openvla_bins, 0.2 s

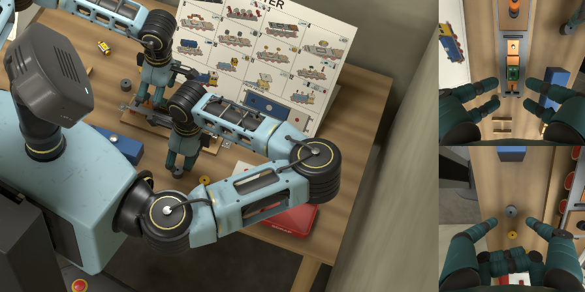R -75 31 1620, -6 53 84, 36 -78 52, 44, tips 19 -30 131, 19 30 131, -19 -19 81, -19 12 105. L -140 -120 1676, -6 53 84, -34 78 -52, 34, tips 19 25 109, 19 -25 110, -19 -25 109, -19 25 109. Base. Camera 1459, 6 -54 -84

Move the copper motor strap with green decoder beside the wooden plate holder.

128 128 128 128 128 128 100 128 128 128 128 128 128 128 128 128 128 128 128 127 134 136 128 129 130 54 128 123 126 128 135 125 128 135 124 128 120 124 128 128 128
